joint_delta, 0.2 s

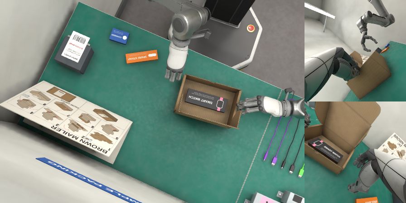R joints 12 30 -50 133 -1 -94 55, 461 -128 115, -1 0 -100, 100 8 -1, 64, tips 12 11 134, 25 91 135, 6 91 135, -11 92 131. L joints 3 36 -13 98 124 -54 -102, 519 163 80, 40 -71 -58, -2 63 -78, 0, tips 18 -48 133, 25 -62 137, 7 -57 135, -11 -52 132. Torso joints 825. Base. Camera 788 -110 1414, -13 -5 -99, -34 94 0

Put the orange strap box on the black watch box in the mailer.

R489574551496612546447493t500504500i500498500m500498500r500496500 L501498495497492504499500t499499500i499508498m500500500r500500500 B500500500
